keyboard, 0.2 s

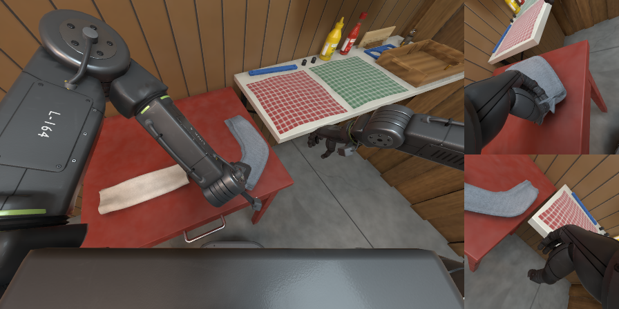R 274 442 301, 4 100 -8, -42 9 90, 39, tips 12 14 104, 18 65 105, 3 66 106, -10 66 102, -24 68 92. L 29 496 209, -2 100 -2, -41 -3 -91, 1, tips 14 -36 102, 18 -50 104, 3 -50 104, -10 -47 102, -23 -49 92. Base. Head 0 57. Camera 1347, 0 84 54, 100 0 0

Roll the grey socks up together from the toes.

L> d7 f6 w15 k7 j3 x1 index -1 1 1 ring 0 1 0 little 0 2 0
